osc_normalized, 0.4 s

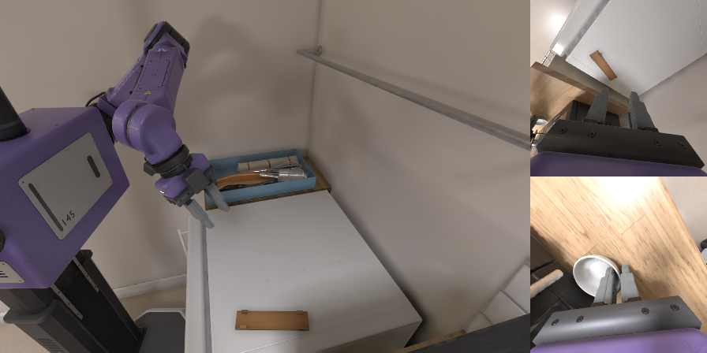R 546 -611 82, 23 -6 -97, -94 25 -24, 14. L 431 -53 299, 42 -2 -91, 59 77 25, 36. Base. Camera 547 -422 644, -2 82 -57, 100 1 -2

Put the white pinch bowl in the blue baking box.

[-0.002, 0.001, 0.001, 0.000, 0.000, 0.000, 0.83, 0.000, 0.000, 0.000, 0.000, 0.000, 0.000, 0.23, 0.000, 0.000, 0.000]
